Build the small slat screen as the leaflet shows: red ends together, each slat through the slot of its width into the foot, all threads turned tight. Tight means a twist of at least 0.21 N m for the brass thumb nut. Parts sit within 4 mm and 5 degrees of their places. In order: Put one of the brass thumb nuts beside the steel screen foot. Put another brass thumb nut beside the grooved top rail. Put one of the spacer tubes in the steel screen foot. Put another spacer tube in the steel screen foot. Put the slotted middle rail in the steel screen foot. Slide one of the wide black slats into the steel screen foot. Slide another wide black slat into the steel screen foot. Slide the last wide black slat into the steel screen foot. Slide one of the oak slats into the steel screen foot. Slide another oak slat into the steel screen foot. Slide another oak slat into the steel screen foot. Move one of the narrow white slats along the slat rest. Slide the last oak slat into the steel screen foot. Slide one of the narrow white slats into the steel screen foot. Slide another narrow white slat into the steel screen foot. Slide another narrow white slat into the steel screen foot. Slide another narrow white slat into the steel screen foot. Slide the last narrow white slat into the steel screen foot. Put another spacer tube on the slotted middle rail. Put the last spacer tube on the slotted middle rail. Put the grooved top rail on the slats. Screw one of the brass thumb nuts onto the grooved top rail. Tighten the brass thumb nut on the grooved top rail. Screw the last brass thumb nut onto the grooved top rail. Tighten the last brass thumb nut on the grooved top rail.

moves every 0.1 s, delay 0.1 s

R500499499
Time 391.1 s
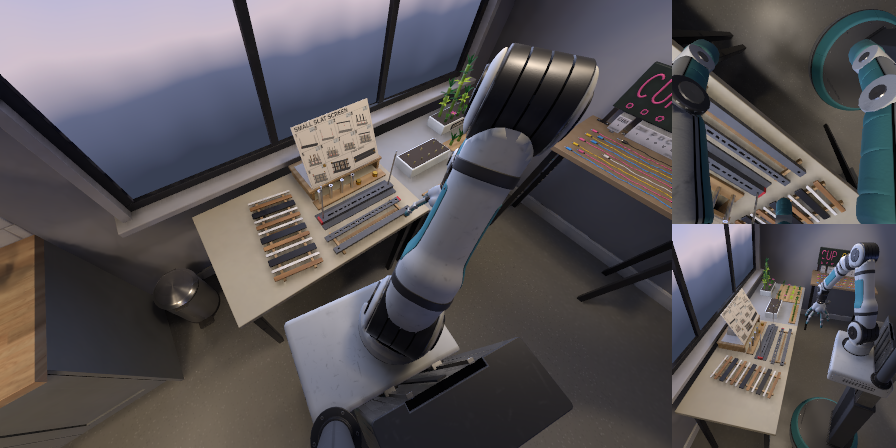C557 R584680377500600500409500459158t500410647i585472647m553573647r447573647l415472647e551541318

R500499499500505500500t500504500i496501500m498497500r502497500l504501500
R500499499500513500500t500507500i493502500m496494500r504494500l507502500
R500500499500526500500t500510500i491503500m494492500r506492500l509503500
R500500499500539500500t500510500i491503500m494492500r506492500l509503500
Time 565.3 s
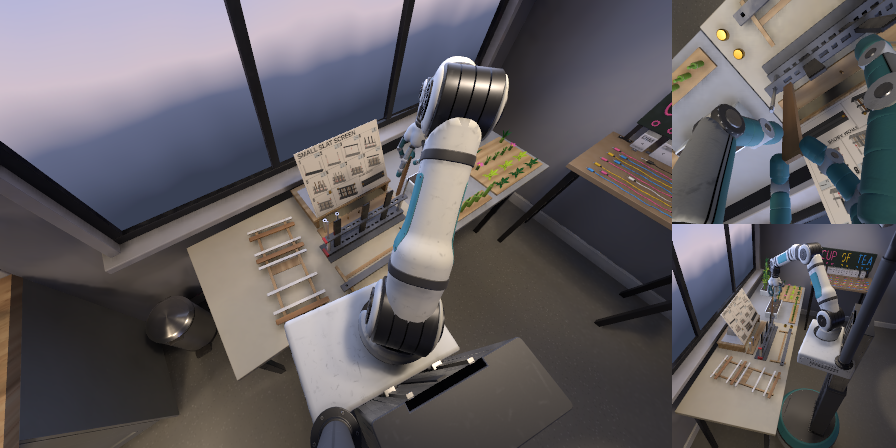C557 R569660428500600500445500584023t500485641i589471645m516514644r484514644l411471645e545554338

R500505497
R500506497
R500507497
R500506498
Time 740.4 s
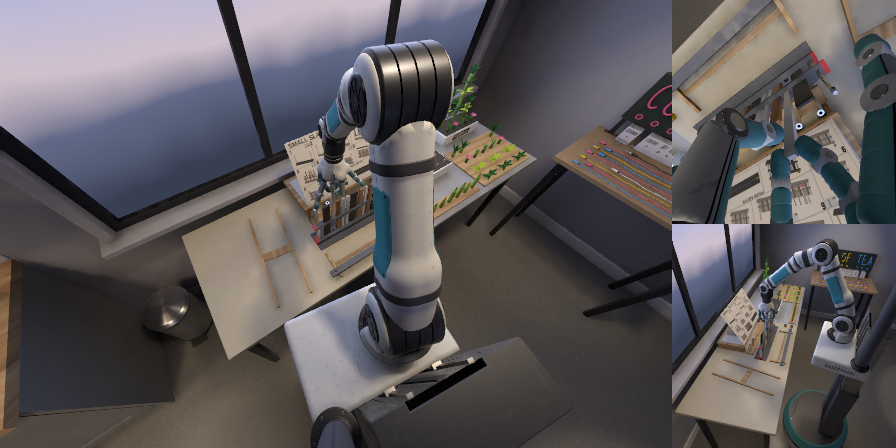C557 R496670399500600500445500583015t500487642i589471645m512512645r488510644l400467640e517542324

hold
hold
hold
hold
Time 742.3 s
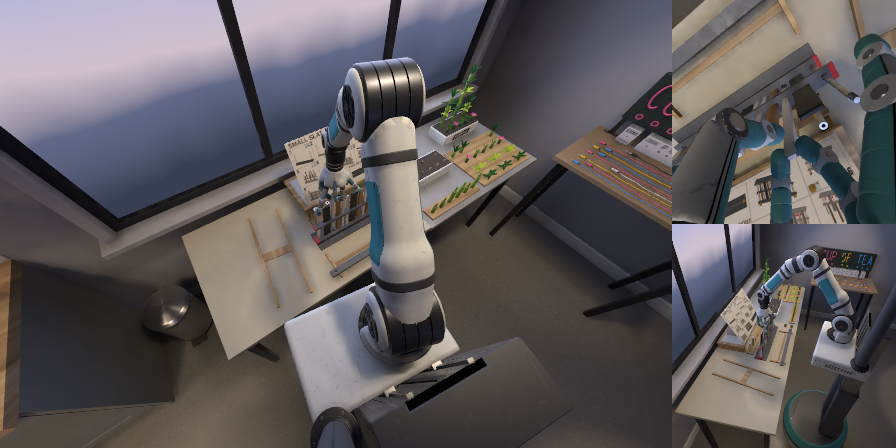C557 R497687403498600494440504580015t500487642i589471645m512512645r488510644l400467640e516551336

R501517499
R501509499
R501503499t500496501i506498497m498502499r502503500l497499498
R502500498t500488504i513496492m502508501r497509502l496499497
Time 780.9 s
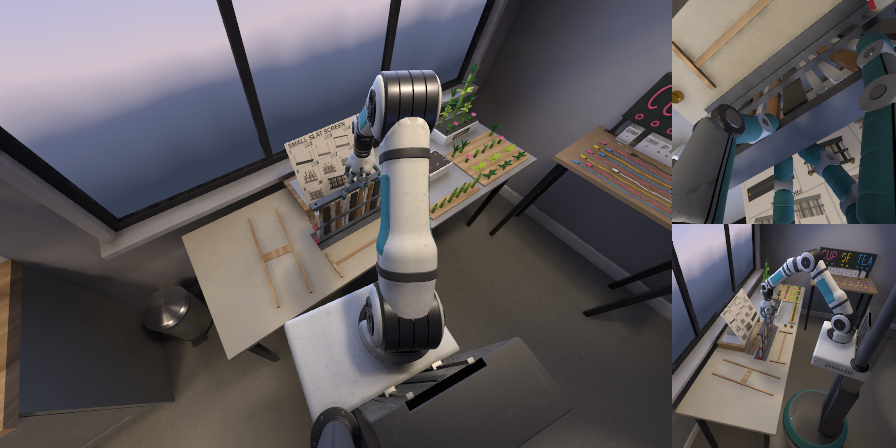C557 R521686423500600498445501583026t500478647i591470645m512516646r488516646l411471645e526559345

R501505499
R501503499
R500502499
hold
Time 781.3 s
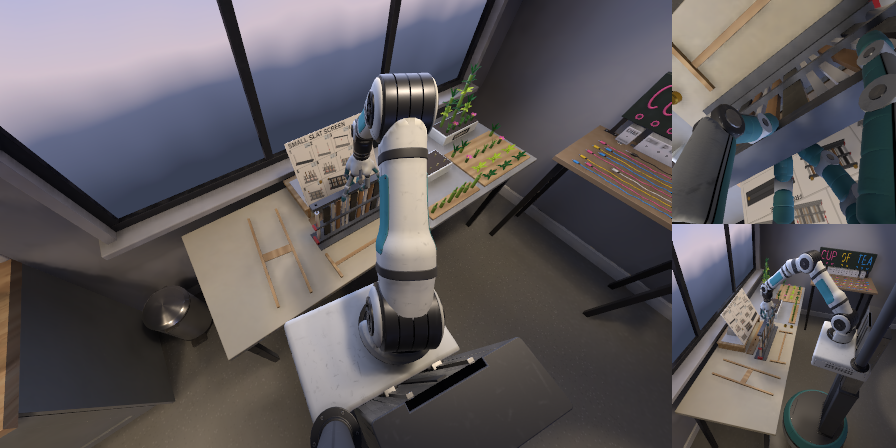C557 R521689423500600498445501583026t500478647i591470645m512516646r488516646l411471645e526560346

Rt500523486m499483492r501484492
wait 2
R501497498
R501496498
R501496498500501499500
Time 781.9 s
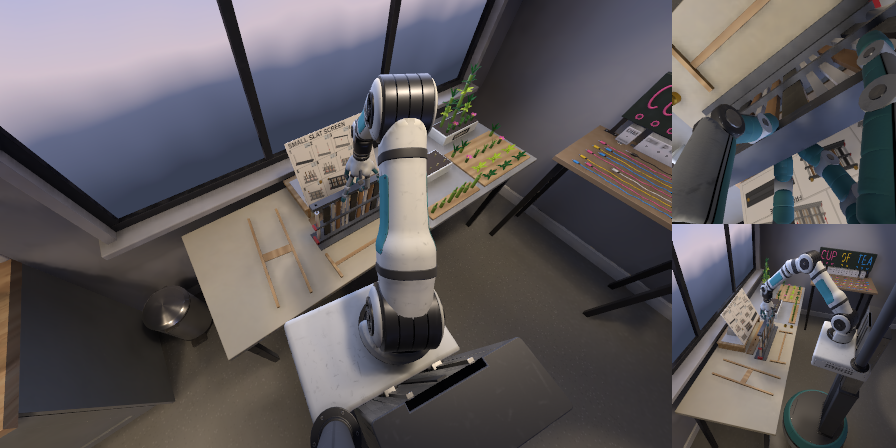C557 R521690423500600498445501583026t500478647i591470645m512516646r488516646l411471645e526560346

hold
R500498499500500500500
hold
hold
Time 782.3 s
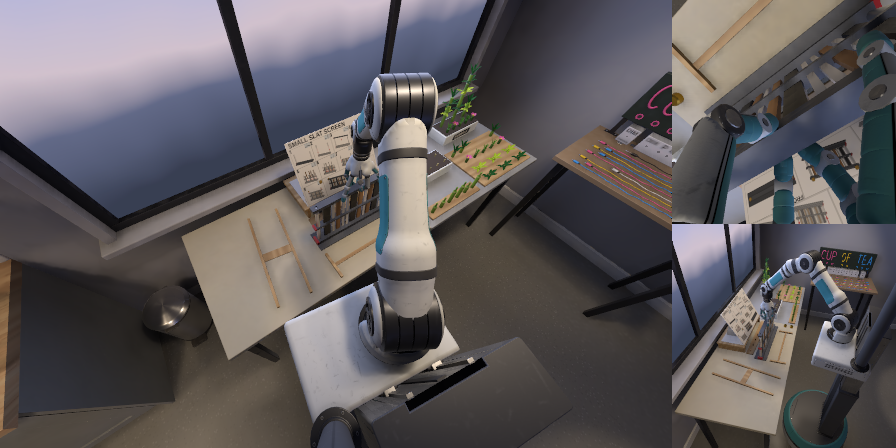C557 R521689423501600498445502584026t500478647i591470645m512516646r488516645l411471645e526560346

R501499499m500483493
hold
R500499499
hold
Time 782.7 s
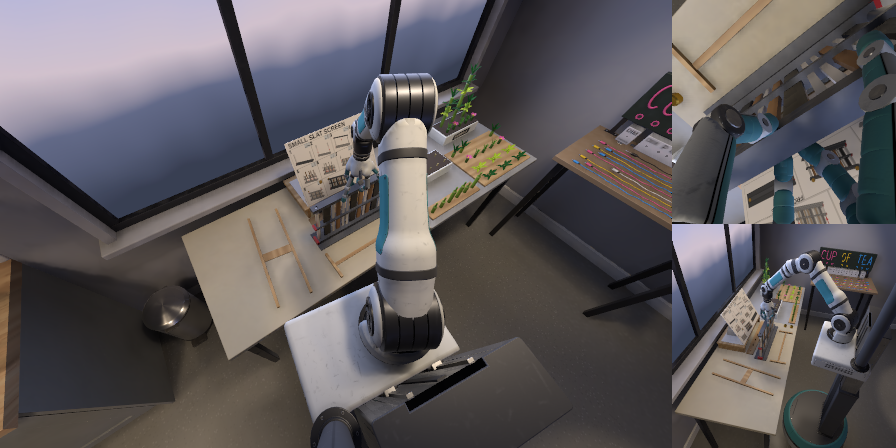C557 R521690423501600498445502584026t500478647i591470645m512516646r488516646l411471645e526560346

hold
hold
R500500499
R500502500
R501502500r500484493
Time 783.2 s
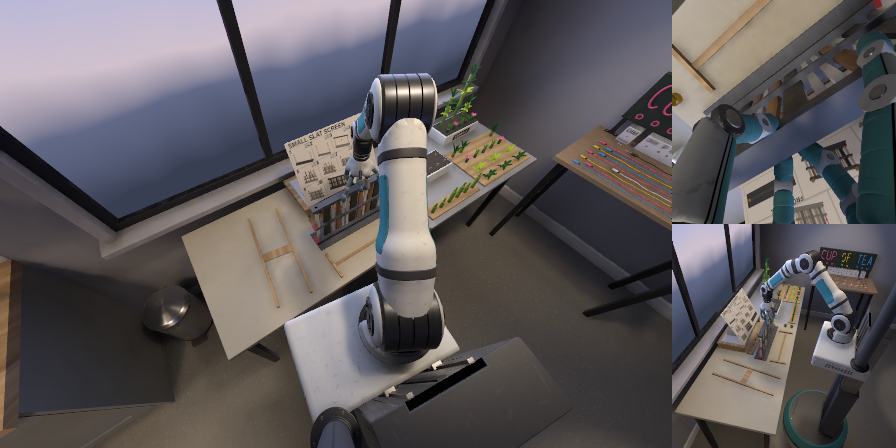C557 R521690423501600498445502584026t500478647i591470645m512516646r488516645l411471645e526561347

R502501500
R501499500
R499498500
R499498499
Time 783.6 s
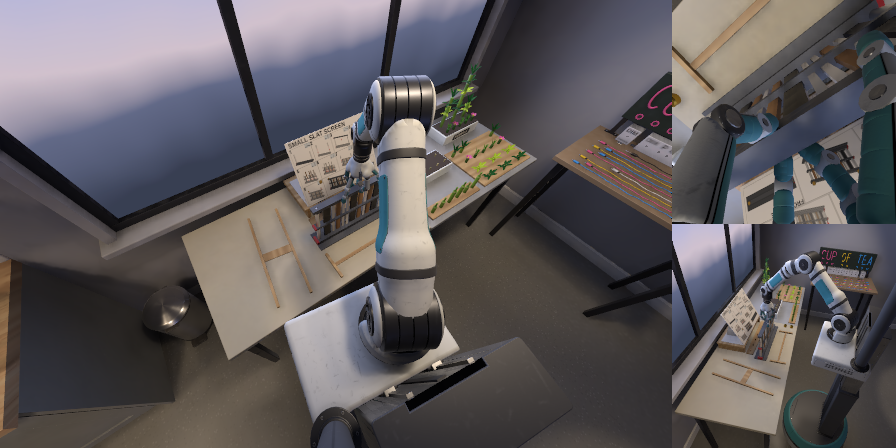C557 R521692423501600498445502584026t500478647i591470645m513516646r488516646l411471645e526562347

R499499498
hold
R501499498
hold
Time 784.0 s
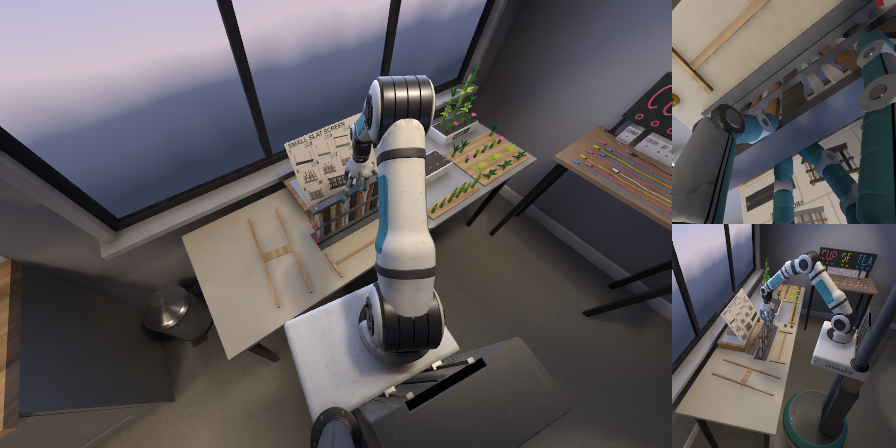C557 R521692423501600498445502584026t500478647i591470645m512516646r488516646l411471645e525562347

R502498499
R501498499
R500499500
hold
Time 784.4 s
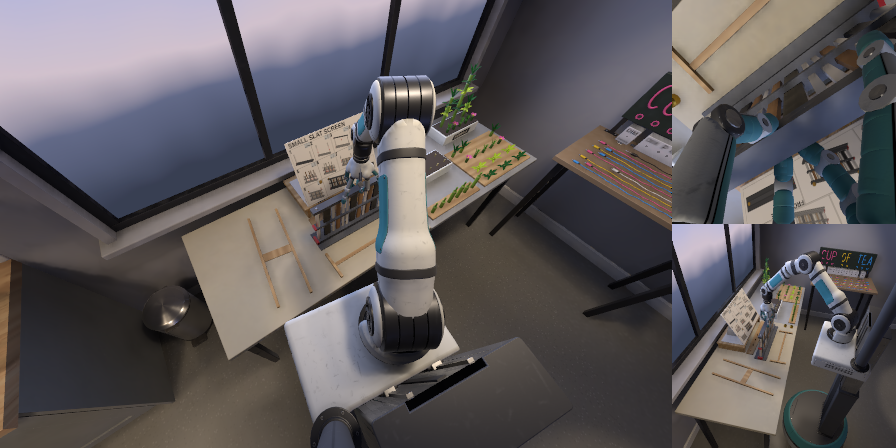C557 R521692423501600498445502584026t500478647i591470645m512516646r488516646l411471645e526562347

hold
hold
R500499499t500523485m501482492r499484493
R500500499
R501503499
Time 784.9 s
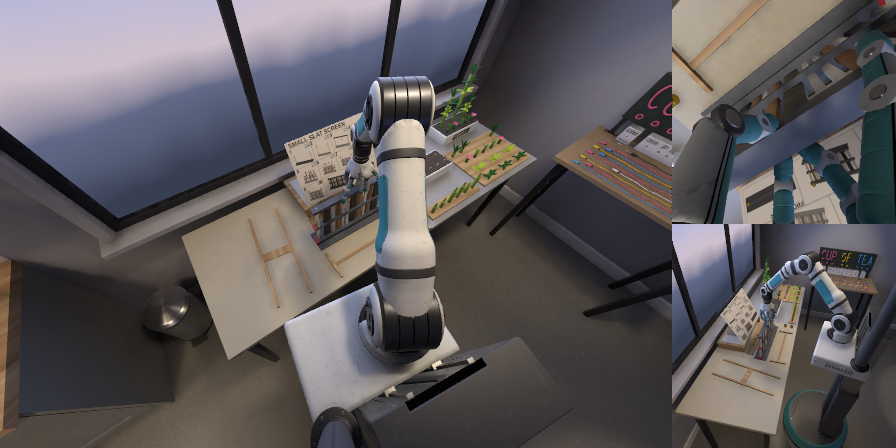C557 R521693423501600498445502584026t500478646i591470645m513516646r488516646l411471645e525562348

R501504499
R500503499
R500501499
hold
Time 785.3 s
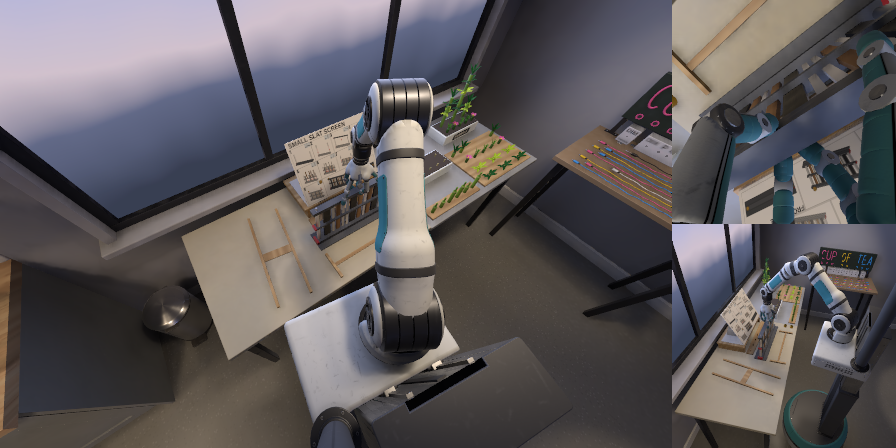C557 R521695423501600498445502584026t500478646i591470645m513516646r488516646l411471645e525563349

hold
R500500499t500516492i500501500m498488495r501490496
Rt500500501i498501501m510503503r489504504l501500501
Rt500466507i496501501m525528507r477525507l502500501
Rt500442503i495502502m532543505r466546504
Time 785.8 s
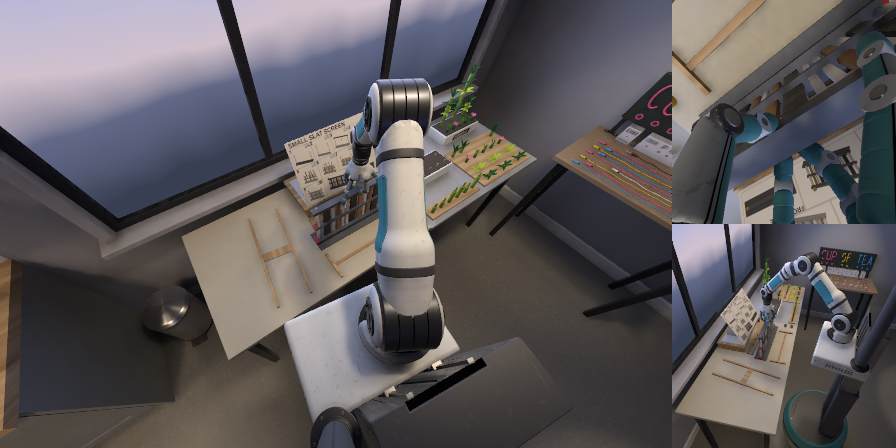C557 R521695423501600498445502584028t500477647i591471645m513517647r487517646l411471645e525564349

Rt500446499m529547498r469550497l502501501
Rt500468495m519534493
R501499498t500484495
Rt500491497
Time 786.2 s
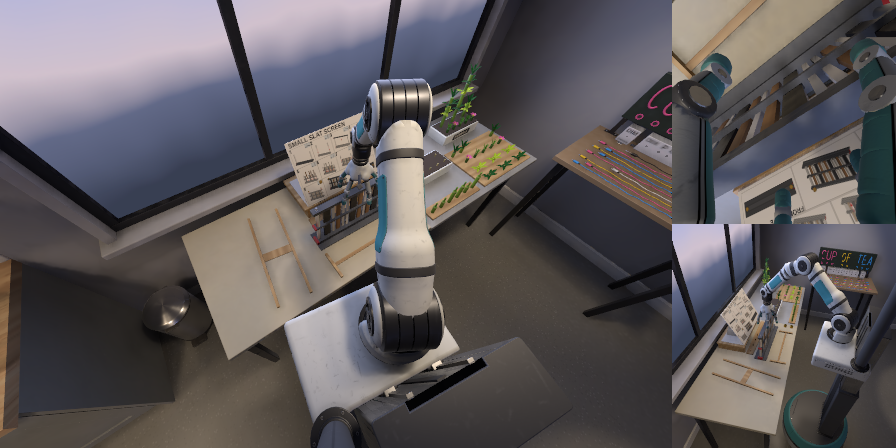C557 R521696423501600498445502584149t500418650i586472647m548565650r450567649l414472646e525564349

hold
hold
R500495499t500501500m501500500
R501491499
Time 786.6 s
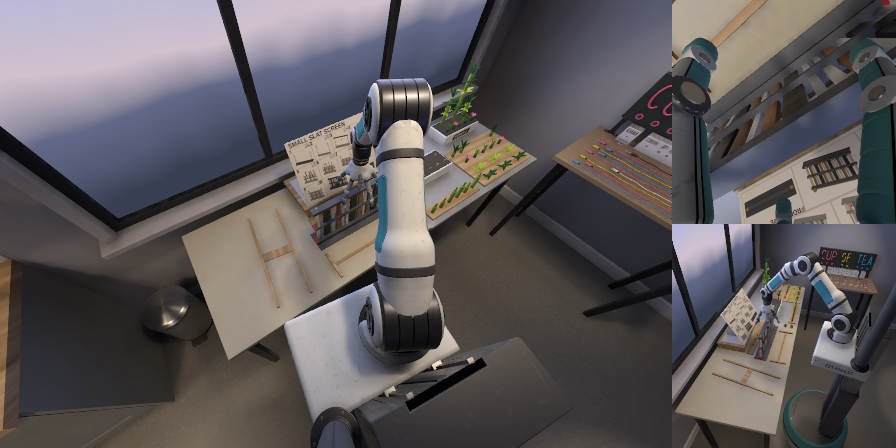C557 R521696423501600498445502584158t500409647i586472647m552573647r447572647l414472646e525564349

R503485496
R506482491501500501500t500502500i498500500m499499500r501499500l502500500
R512483480502500501500t500505500i495501500m497496500r503496500l505502500
R518486471502500501500t500508500i492502500m495493500r505494500l508502500
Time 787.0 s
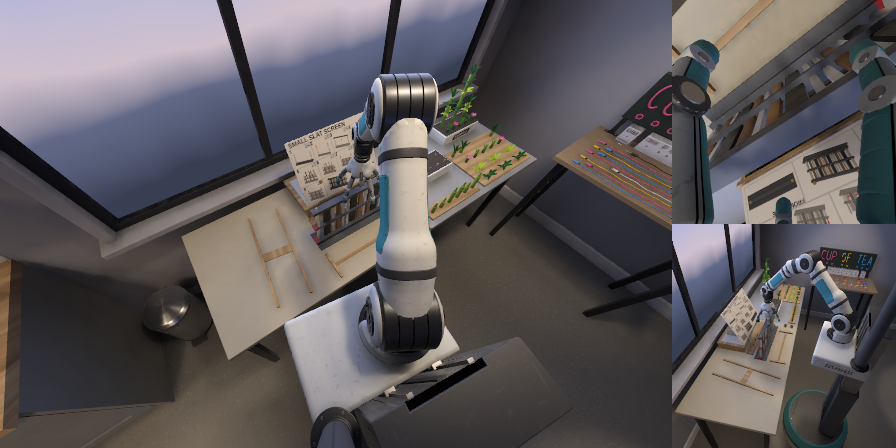C557 R522691422501600499445502584158t500410647i586472647m553573647r447572647l414472646e526559345

R518491473502500501500t500510500i491503500m494492500r506492500l509503500
R515495479501500501500t500509499i490503499m494492499r506492499l510503499
R512497482500500501500t500507499i490503499m494492499r506492499l510503499
R512497483501500501500t500506500i490503500m494492500r506493500l510503500
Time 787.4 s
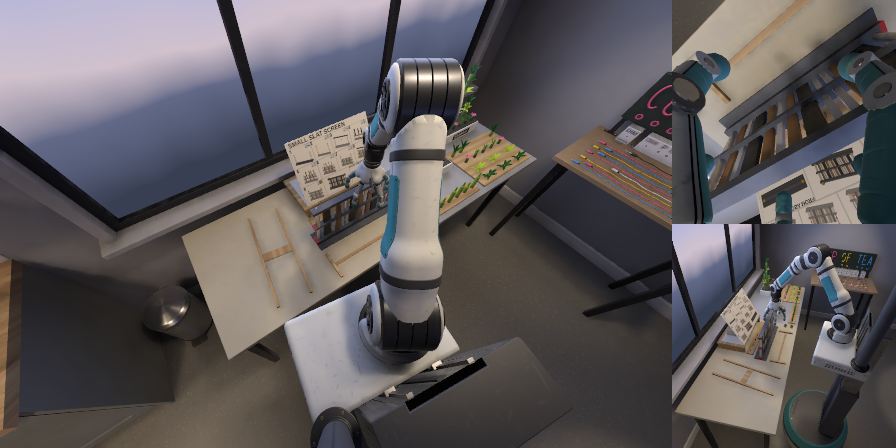C557 R529686412499600502445498584142t500421647i576475647m547564647r453564647l424475647e530551338

R511498484t500506500i490503500m494492500r506492500l510503500
R510499487501500500500t500507500i490504500m493491500r506492500l510503500
R512500488501500501500t500507500i490504500m493491500r506491500l511504500
R513501489501500501500t500508500i489504500m493491500r506491500l511504500
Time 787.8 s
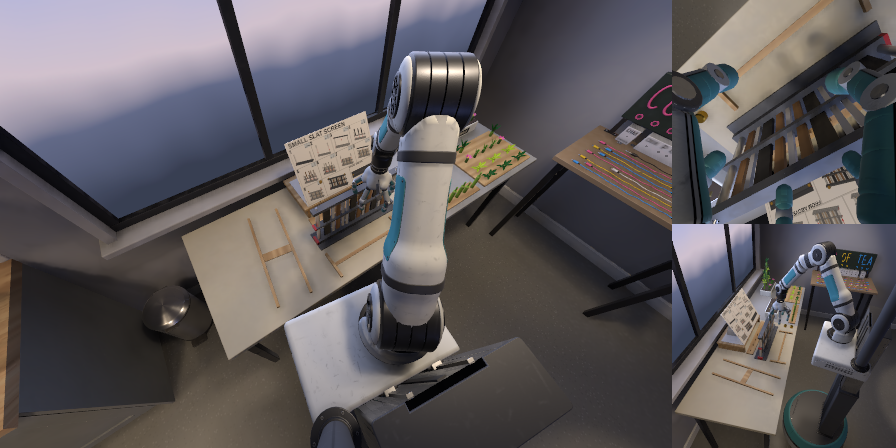C557 R533685405498600503445496584120t500429647i563479647m539554647r461554647l437479646e532547334

R513501489501500501500t500508500i489503500m493491500r507491500l511504500
R513501490t500508500i489503500m493491500r507491500l511503500
R513504492501500500500t500508500i489503500m493490500r507491500l511503500
R514506496502499501500t500509500i489504500m493490500r507490500l511504500
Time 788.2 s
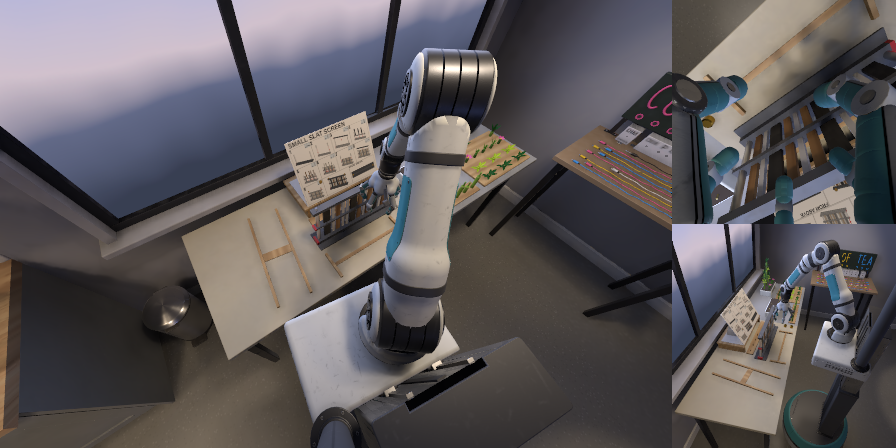C557 R540686400496600505445494584092t500441647i549484647m530541647r470542647l452484646e535546331

R514507497t500510500i489504500m493490500r507490500l511504500
R513506497501500501500t500511500i489504500m494491500r507490500l511504500
R508503497t500511500i489504500m494491500r507491500l511503500
Rt500511500i489504500m493491500r507491500l511504500
